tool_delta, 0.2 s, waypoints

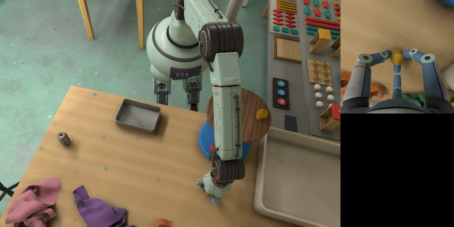R 205 931 242, 0 100 0, 93 0 -37, 28, tips 0 -22 146, 19 11 146, -19 11 146. Base. Camera 962, 5 85 52, 100 -6 0

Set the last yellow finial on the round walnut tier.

R501500465500500490484t500505498i495497498m506496497
